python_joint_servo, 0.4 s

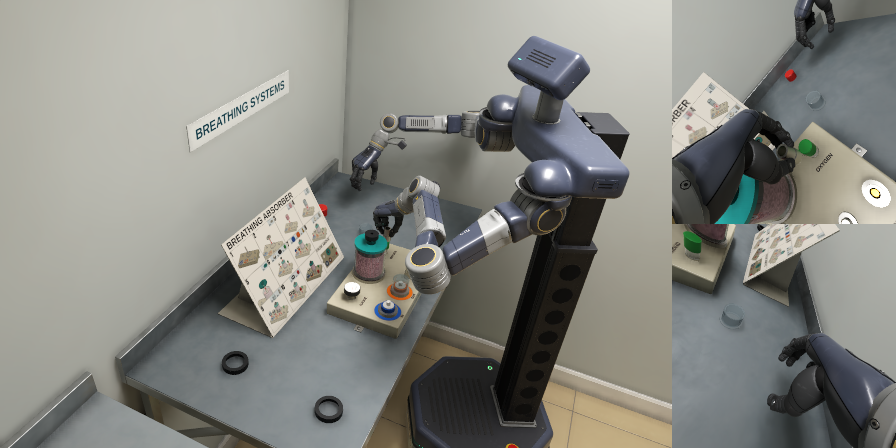R joints 86 72 -91 77 103 -62 -57, 459 -438 929, 0 0 -100, 77 64 0, 53, tips 15 13 124, 24 81 125, 6 81 125, -9 41 66, -22 40 59. L joints 16 67 -91 108 38 -70 50, 399 -84 965, 2 -2 -100, -73 69 -3, 13, tips 14 -32 124, 25 -59 125, 6 -61 125, -10 -42 57, -22 -41 51. Torso joints 628. Base. Camera 562 1318 1928, 0 -83 -56, -100 -2 3
right.servo_j([1.504, 1.259, -1.584, 1.343, 1.802, -1.083, -0.995])
right.gripper.move(0.053)
right.move_thumb(0.015, 0.013, 0.124)
right.move_index(0.024, 0.081, 0.125)
right.move_middle(0.006, 0.081, 0.125)
right.move_ring(-0.009, 0.041, 0.066)
right.move_little(-0.022, 0.040, 0.059)
left.servo_j([0.287, 1.162, -1.584, 1.880, 0.667, -1.224, 0.877])
left.gripper.move(0.013)
left.move_thumb(0.014, -0.032, 0.124)
left.move_index(0.025, -0.059, 0.125)
left.move_middle(0.006, -0.061, 0.125)
left.move_ring(-0.010, -0.042, 0.057)
left.move_little(-0.022, -0.041, 0.051)
torso.move(0.628)
base.move(0.000, 0.000, 0.000)

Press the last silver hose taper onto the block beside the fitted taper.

right.servo_j([1.502, 1.259, -1.584, 1.340, 1.802, -1.084, -0.996])
right.gripper.move(0.054)
right.move_middle(0.006, 0.080, 0.125)
right.move_little(-0.021, 0.040, 0.059)
left.servo_j([0.542, 1.115, -1.777, 2.158, 0.616, -1.171, 0.799])
left.gripper.move(0.000)
left.move_thumb(0.017, -0.051, 0.117)
left.move_index(0.022, -0.048, 0.121)
left.move_middle(0.006, -0.053, 0.122)
left.move_ring(-0.011, -0.042, 0.056)
left.move_little(-0.021, -0.041, 0.051)
